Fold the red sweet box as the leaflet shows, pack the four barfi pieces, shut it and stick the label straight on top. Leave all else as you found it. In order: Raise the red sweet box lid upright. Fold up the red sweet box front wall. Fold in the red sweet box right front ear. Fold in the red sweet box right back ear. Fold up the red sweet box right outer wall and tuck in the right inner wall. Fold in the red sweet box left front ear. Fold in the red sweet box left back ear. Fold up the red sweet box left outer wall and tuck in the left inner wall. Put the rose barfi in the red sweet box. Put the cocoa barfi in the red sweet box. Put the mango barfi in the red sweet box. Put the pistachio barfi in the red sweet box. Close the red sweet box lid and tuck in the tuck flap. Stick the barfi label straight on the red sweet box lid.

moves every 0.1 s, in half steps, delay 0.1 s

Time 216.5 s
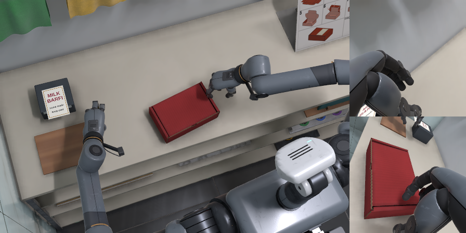C570 R561919425501600497401502510024t517517623i526572624m506544575r487540566e663832406 L455924402501587549510548413037t517482624i526429625m506428625r487460567e477874276

R520498552504508502500t499495501m500500501r500500501 L398502508530490500500t500498500i500501500m500501500r500501500
R520500550504506502500 L399498500530490500500t500499500i500501500m500501500
R514500531 L398494492530492498500t500496500i500502500m500503500r500500499
L404490485528492499500t500499500i500500499m500501500r500499500
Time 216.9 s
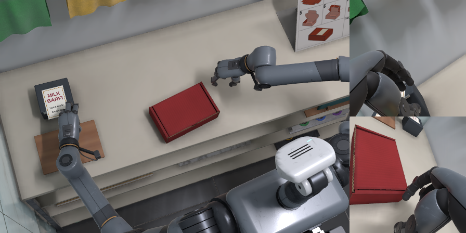C570 R566919436500600500401500516025t517518624i526574624m506544575r487540567e665831406 L432925403498575566517565426032t517479623i526430625m506429625r487460566e489889289

L438492487518494500500t500499500i500499500m500499500
R500500500 L477496495506496501500r500500501
hold
hold
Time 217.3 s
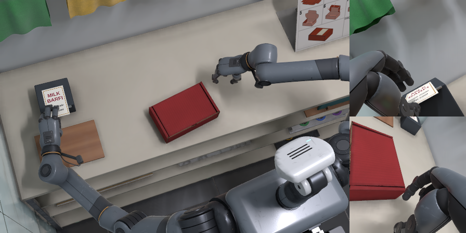C570 R566919438500600500401500516025t517517624i526575624m506544575r487540567e665831406 L418924402496565576520575437031t517477623i526430624m506430624r487459566e488887299

hold
hold
L499518512t500495500i500505500m500505500
L503532522
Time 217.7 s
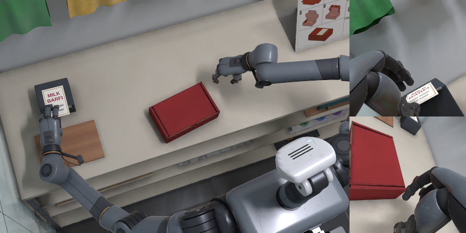C570 R567919438500600500401500516025t517517624i526575624m506544575r487540567e665831406 L419924402495565576520575437031t517477623i526429625m506429625r487460567e488887299

L505524522i500505500m500505500
L502508516t500497500i500505500m500505500
L501496506t500497500i500505500m500505500
L502492500t500497500i500505500m500505500
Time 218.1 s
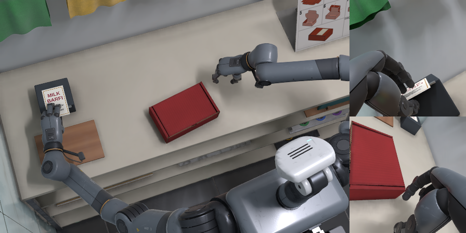C570 R567919438500600500401500516025t517517624i526575624m506544575r487540567e665831406 L419929406495565576520575437020t517472623i525435625m506435625r487460567e488886306

L502492496t500496500i500505500m500505500
L500492496t500496500i500505500m500505500
Lt500496500i499505500m500505500
Lt500496500i499505500m500505500
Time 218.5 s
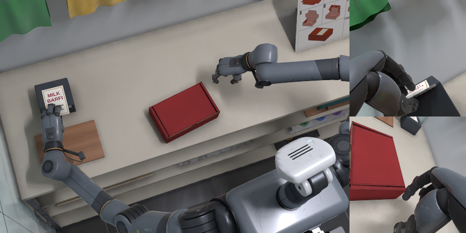C570 R567919438500600500401500516025t517517624i526575624m506544575r487540567e665831406 L419927406495565575520575437010t517468623i525441625m506441625r487460567e488887304

Lt500496500i499506500m500505500
Lt500496500m500505500
Lt500498500m500501499
Lt500497499i500502499m500502498
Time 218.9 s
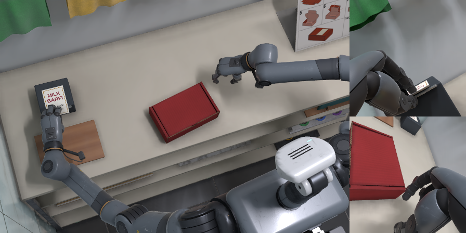C570 R567919438500600500401500516025t517517624i526575624m506544575r487540567e665831406 L419927406495565576520575437002t517465624i524447625m506446625r487460567e488887304

Lt501493497i500504498m500504497r500500497
Lt501490496i500506497m500506497
L500498500t501491497r500500497
L502490498r500500497
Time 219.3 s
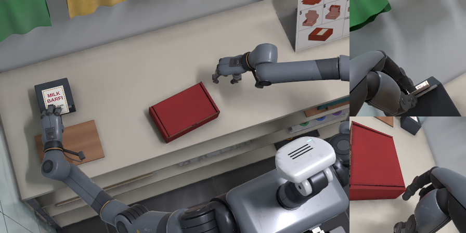C570 R567919438500600500401500516025t517517624i526575624m506544575r487540567e665831406 L419927406495565576520575437000t517463623i524447625m506446624r487460564e488887304

L502482498r500500497
L500470500t501493498r500500497
L500464502r500500497
L499460508
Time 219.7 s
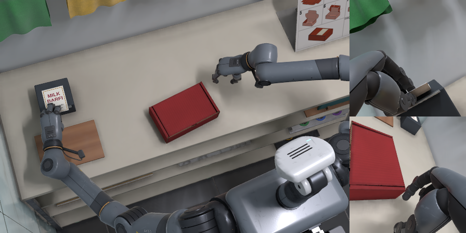C570 R566919438500600500401500516025t517517624i526575624m506544575r487540567e665831406 L419923406495565575520575437000t517461622i524448624m506448624r487460561e488887302

L496458517m500503499r500499497
L493456523
L491454525
L491452525r500499499
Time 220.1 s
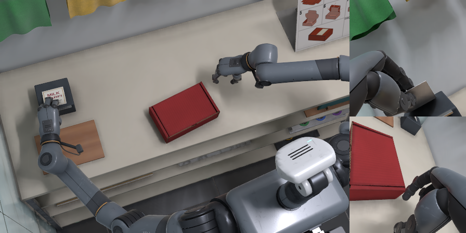C570 R566919438500600500401500516025t517517624i526575624m506544575r487540567e665831406 L418914409495565575520575437000t517461622i524448624m506448624r487459558e485885301

L501452524
L534458516496498498500e499504474
L569470504491496495500
L587476500491496495500
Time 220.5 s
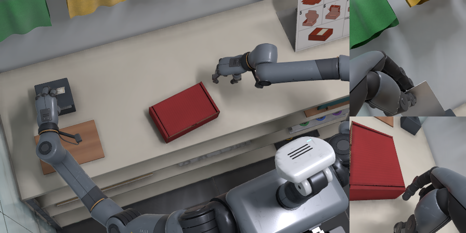C570 R566919438500600500401500516025t517517624i526575624m506544575r487540567e665831406 L420904414495567574521574436000t517461622i524448624m506448624r487458557e483883299

L591478499491496495500
L591482501489496495500
L591486503489498495500
L593492503491498493500
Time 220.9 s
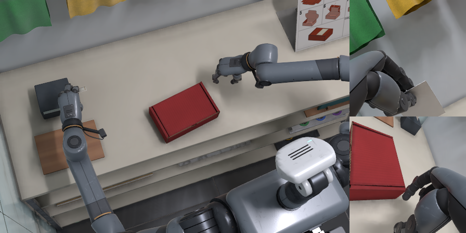C570 R567919438500600500401500516025t517517624i526575624m506544575r487540567e665831406 L437900414495571570526568432000t517461622i524448624m506448624r487458557e480880284

L593496503491498493500
L593496501491496495500
L591498499489496495500
L589502500489496493500
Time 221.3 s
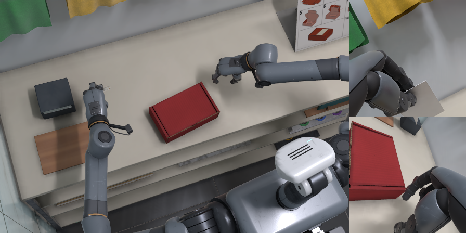C570 R566919438500600500401500516025t517517624i526575624m506544575r487540567e665831406 L461898414497577564530562427000t517461622i524448624m506448624r487458557e467861279

L589502500491496495500
L591502499498496500500e498504520
L594502497507496505500e510532517
L596500497513496509500e520550516
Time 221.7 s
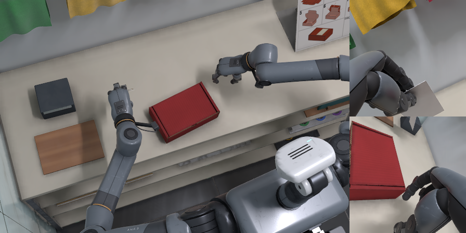C570 R567919438500600500401500516025t517517624i526575624m506544575r487540567e665831406 L480899414497580559535556425000t517461622i524448624m506448624r487458557e464854284

L596500497515498508500e526558517
L595502499515498508500e531562521
L595506499515496508500e535564526
L595512499513496509500e541564527
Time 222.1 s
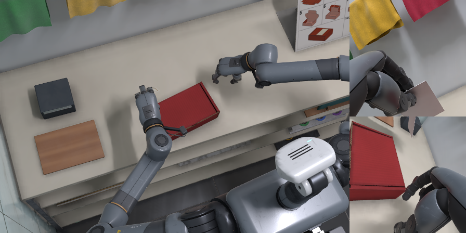C570 R567919438500600500401500516025t517517624i526575624m506544575r487540567e665831406 L501899413490573567533566433000t517461622i524448624m506448624r487458557e469866287

L592518497513496509500e548564529
L592524497515496508500e552560530
L590530497515496506500e556556532
L588534498513496507500e558550531
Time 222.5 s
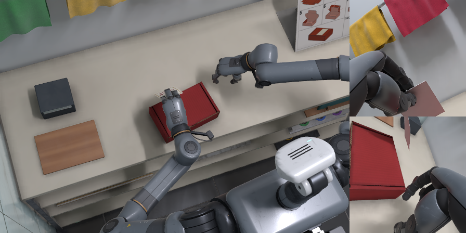C570 R567919438500600500401500516025t517517624i526575624m506544575r487540567e665831406 L521902413483565574531575441000t517461622i524448624m506448624r487458557e479880294

L582534498511498507500
L550520500509500505500
L516506500
L500500498500500500500
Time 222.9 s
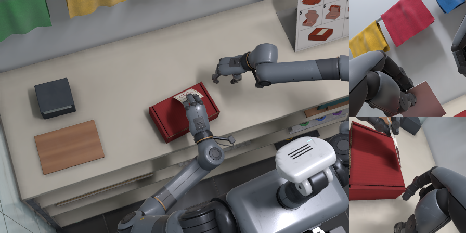C570 R567919438500600500401500516025t517517624i526575624m506544575r487540567e665831406 L537907412478557579529581449000t517461622i524448624m506448624r487458557e490889300

hold
L498502500
R492500497 L500512504500498502500
R483500496500498500500 L503520506500496504500
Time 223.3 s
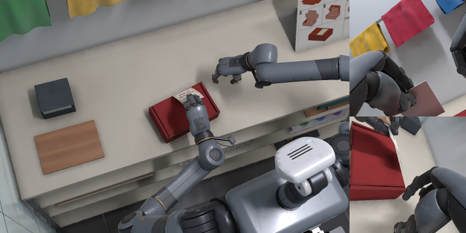C570 R566919438500600500401500516025t517517624i526575624m506544575r487540567e665831406 L537908412478557579529581449000t517461622i524448624m506448624r487458557e490889300

R481500494 L500518504
R479498494500498500500 L498512500
R479498494500496500500 L502510496
R481498494 L505512491
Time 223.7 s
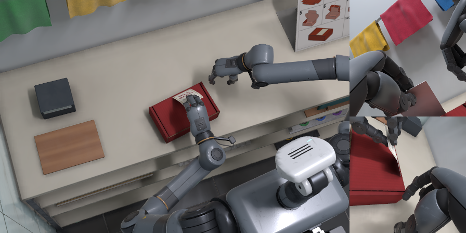C570 R563919437500600500401500515025t517517624i526575624m506544575r487540567e662832407 L537911413476557579528582450000t517461622i524448624m506448624r487458557e492890301

R481500492500498500500 L508516485
R481500494500498500500 L510522481
R481500494500496500500 L510528481
R481500494500496500500 L510532483
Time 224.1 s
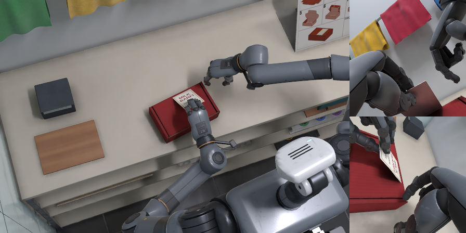C570 R558919435500600500401500512025t517517624i526575624m506544575r487540567e659833408 L538915410476557579528582450000t517461622i524448624m506448624r487458557e493891299

R481500496 L508536485
R477500493500498500500e479498509 L507538487
R455504481 L505536491
R432508470 L502530496e505500507
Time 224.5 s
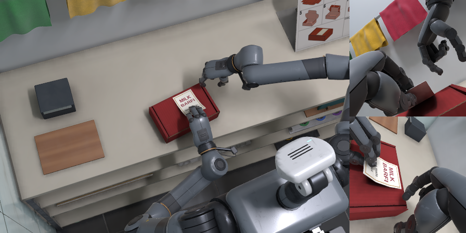C570 R554919434500600500401500510025t517517624i526575624m506544575r487540567e656834409 L540922407476557579528582450000t517461622i524448624m506448624r487458557e495893298

R421512461 L500518498
R421514459
R437522465
R457526475
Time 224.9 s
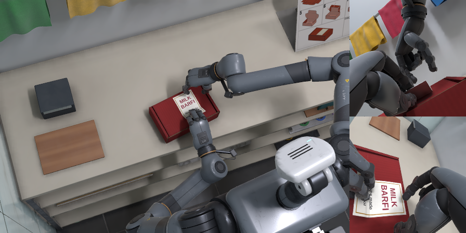C570 R538921427501600500400501510025t517517624i526575624m506544575r487540567e644840412 L541927406476557579528582450000t517461622i524448624m506448624r487458557e496893299

R476526485
R489522493
R498518498
R500516500
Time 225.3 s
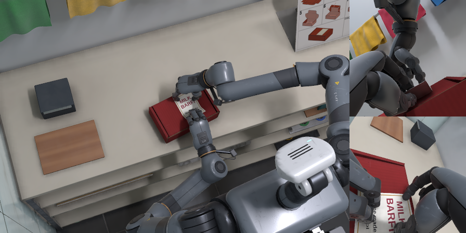C570 R532926423501600500401501510025t517517624i526575624m506544575r487540567e638846411 L541927406476557579528582450000t517461622i524448624m506448624r487458557e496893299

R500516502i500501501
R502520504
R503522506
Ri500504501
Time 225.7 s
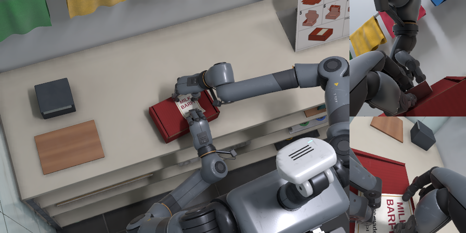C570 R531927423499600500400499510025t517516624i526572624m506544575r487540567e637847411 L541927406476557579528582450000t517462623i524448624m506448624r487458557e496893299

Rt500503499i500505501
Ri500506501
Rt501504500i501507502 L500498502498500500500t501494498i500504499r500499500
Ri501508502 L498498504487500493500t500498500i500501500m500501500r500499500
Rt501504500 L497496506478500486500t500501500i500499500m500499500r500501500
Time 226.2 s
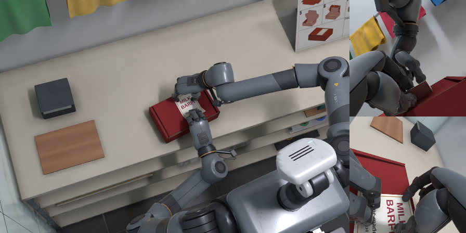C570 R531928423499600500400499510025t517516623i526571624m506544575r487540567e637847411 L541927406476557579528582450000t517462623i524448624m506448624r486458557e496893299

Ri501509501 L495496509474500485500t500502500i500498500m500498500r500501500
Ri501509501 L495496511472500483500t500502500i500498500m500498500
Ri501510501 L493496511470500483500t500503500i500497500m500497500
Rt500502500i501510501 L493496511470500485500t501506500i501493500m500493500r500500502
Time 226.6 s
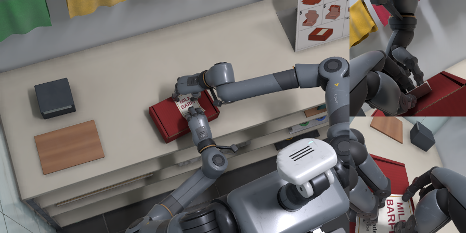C570 R531927423498600500400498510023t517518623i526572625m506544575r487540567e638847411 L540926407483573567536568436000t516464623i524447624m506447624r487458557e495893296

Ri501511501 L491496513472500485500t501508500i501492500m500492500r500501505e495498507
L492496515472500483500t501508500i501493500m500493500r500501505
R502522504t500501500i501511501 L490496515474500485500t501507500r500501506
Ri501512501 L492498515476500487500r500501505
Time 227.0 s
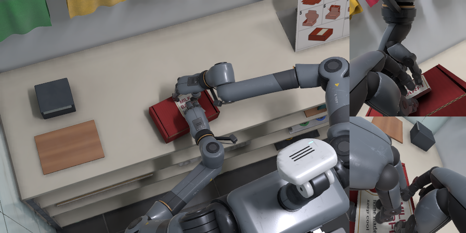C570 R531927423499600500400498510023t517519623i526573625m506544575r487540567e638847411 L540926408492587549542547423015t517471623i525439624m506439624r487459561e495892297

R502522504500500496500 L497500506481500490500t500503501
Rt500500501 L500500500485500492500r500500502
Ri501513501 L503500494491500493500t500500501r500500501
L505498489496500496500r500500501
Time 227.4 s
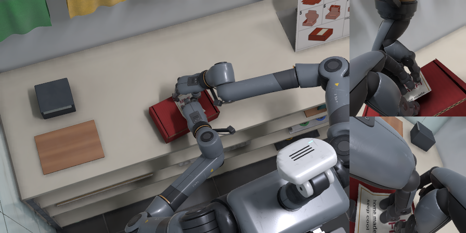C570 R531927423498600500400498509023t517519623i526573625m506544575r487540567e638847411 L539926409499593537545533417020t517475623i525438624m506437624r487460565e495892300

Rt499500500i501511501 L508496485
Rt498500499 L512492480t500501500
Ri501510501 L511496473t500497500e496498486
Rt498499500i501509501 L510498469t500495499
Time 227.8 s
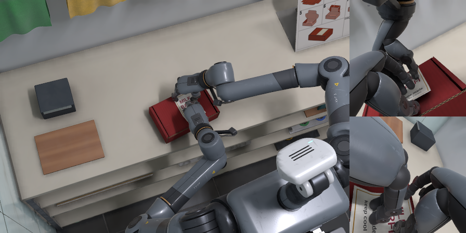C570 R531927423499600500400499509025t518519624i526576625m506544575r487540567e638847411 L541925405501594534546530416020t517474624i525438624m506437624r487460567e495893298

L504500479
Rt500499500 Lt500498500
Ri501508501
Rt500498500
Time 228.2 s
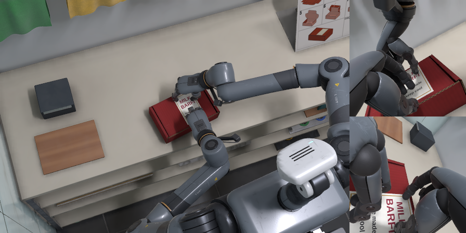C570 R531927423498600500400498510025t516519624i526576625m506544575r487540567e638847411 L543924400501594534546530416015t517470623i525438624m506437624r487460567e495892295

hold
hold
Ri501508501 L496502504
L495504507
hold
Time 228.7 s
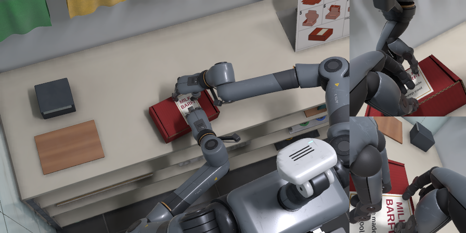C570 R531927423498600500400498509025t516518623i526576625m506544575r487540567e638847411 L543924400501594534546530416015t517470624i525438624m506437624r487460567e495892295

hold
Ri501508500
hold
R504516500 L483496494
R506500497 L455488475
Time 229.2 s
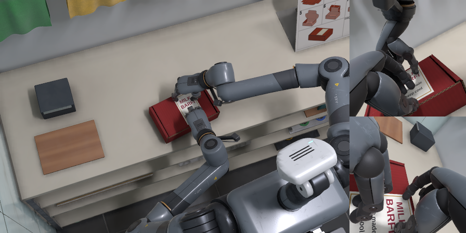C570 R531927423498600500400498509025t516518623i526576625m506544575r487540567e638847411 L543924401501594534546530416015t517469624i525438624m506437624r487460567e495892295

R505484493i500504500 L431482460
R506470485t501507499i499492499m500500499r500500499 L424478453e446454438
R515468470501500494500t502518497i498478496m500500497r500500497 L426478450e446446438
R526482451500500482500t503531492i497467491 L426480452e452442437
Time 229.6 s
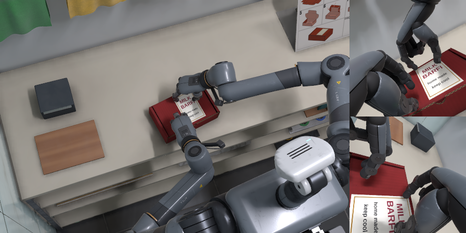C570 R532923421501600500400501510023t517520623i526576625m506544574r487540566e640845411 L528920392501594534546530416015t517469624i525438624m506437624r487460567e486886284

R530502444498500480500t500495501i500502501m500500501r500500501 L426482454e458436436
R522524461t499484503i501514504 L424486457e462428438
R512534480500500504500 L422488457
R507528493502500516500 L424488457
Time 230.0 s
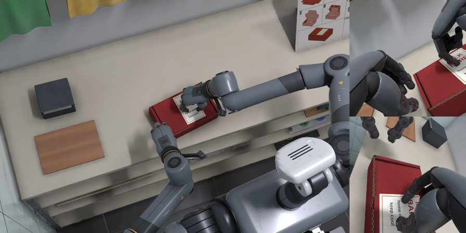C570 R537924412510599499401510510012t518527623i525568624m506544574r487540566e641844411 L514917383501594534546530416015t517469624i525438624m506437624r487460567e476871270

R506520497502500518500i500502500 L441488463
R504520500 L472494481498500500500
R502522500498500502500i500502500
R502522500
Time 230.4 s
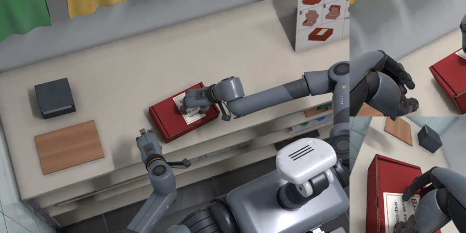C570 R538928411499600501400499510024t517517624i526573625m506544575r487540567e646850409 L502914376502594534545529416015t517469624i525438624m506437624r487460567e472857261

Ri500503500
Ri500504501
Rt500501500
Ri500505501
Rt500502500
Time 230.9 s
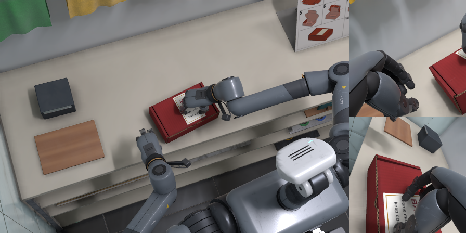C570 R538928411499600500400499510025t517517624i526572624m506544575r487540567e646850409 L502914376501594534545529416015t517469624i525438624m506437624r487460567e472858261

Ri501506501 L498500500
hold
Ri501506501
Ri501507501
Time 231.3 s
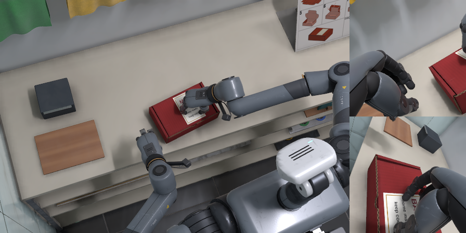C570 R538928411499600500401499510024t517517624i526573625m506544575r487540567e647850409 L502914376501594534545529416015t517469624i525438624m506437624r487460567e472857261

hold
R502518500t500500499i501509501 Lt500502500i500497501m500497501
R502506500t500493499i502516500 L496498502t500508500i501492501m500492501
R504490502t500485499i502524499 L492492501t500513500i501487500m500487500
R517464510500502498500t500482500i503529497 L492490497t500517500i502484500m500484500
R535440520502504500500t500482501i502517499e537446504 L493490495t500518500i502482500m500482500
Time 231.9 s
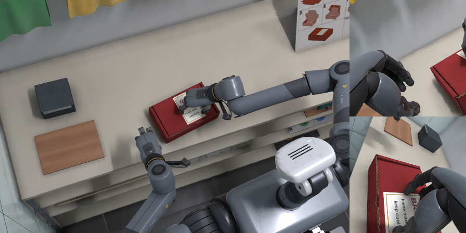C570 R539926411500600500401500510043t517508623i528592624m506544575r487540567e647849409 L501913376501594533545529416034t517479624i526428625m506427625r487460567e471856261

R554444530500506500500t500484499 L497488494t500518500i502482500m500482500
R565460541500506500500t500488498i500503500 L498486496t500518500i502482500m500482500
R568474550500504500500i500501500 L496488498t500518499i502483499m500482500
R567480555500504500500 L494490499t500515497i501487498m500485499
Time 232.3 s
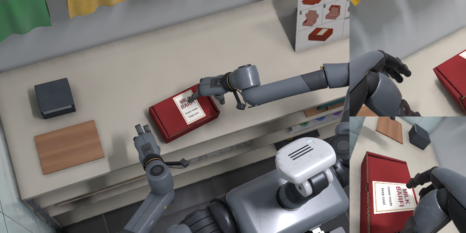C570 R551916419500600501401499514069t517489622i529605623m506544575r487540567e657838408 L500910375501594533545529416080t517501624i528404625m506405625r487460567e471853260

R565486555500506498500 L494490497t500509498i501493498m500491499
R565490555500506498500i500499500 L494490497
R565494559500506500500 L498492496m500499500
R561496557500506500500
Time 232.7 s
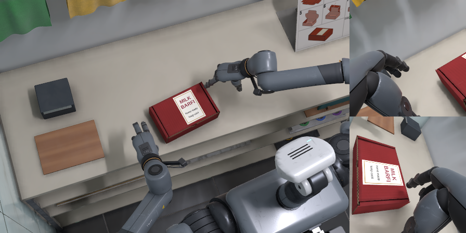C570 R564913429500600501402500518071t517487622i529606623m506544575r487540567e667829404 L498909375501594533545529416096t517513622i529394623m506393624r487460567e470850259

R539498538 L500500500
R514500514
hold
L498500500
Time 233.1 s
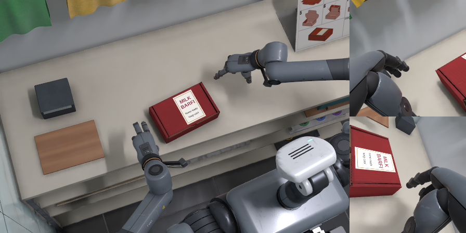C570 R573912437500600501402500520071t517487622i529605623m506544575r487540567e671826402 L498908374501594533545529416096t517513622i529394623m506393624r487460567e470849259

hold
hold
L502500500
L502500498
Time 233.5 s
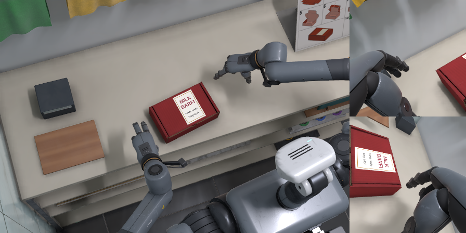C570 R572912437500600501402500520071t517487622i529605623m506544575r487540567e671826402 L498908374501594533545529416096t517513622i529394623m506393624r487460567e470849259

L502500498
hold
hold
hold
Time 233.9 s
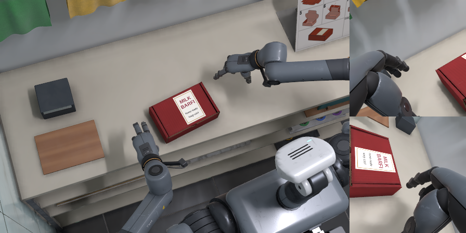C570 R572912437500600501402500520071t517487622i529605623m506544575r487540567e670826402 L498908374501594533545529416096t517513622i529394623m506393624r487460567e470849259

hold
hold
hold
hold
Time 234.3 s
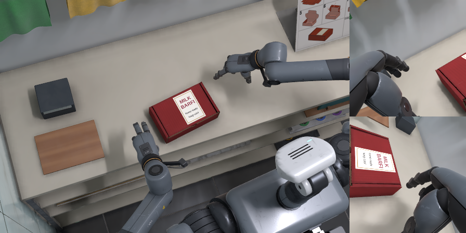C570 R572912437500600501402500520071t517487622i529605623m506544575r487540567e670826402 L499908374501594533545529416096t517513622i529394623m506393624r487460567e470849259

hold
hold
hold
hold
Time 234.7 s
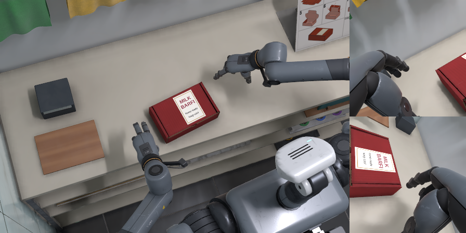C570 R572912437500600501402500520071t517487622i529605623m506544575r487540567e670826402 L498908374501594533545529416096t517513622i529394623m506393624r487460567e470849259

done
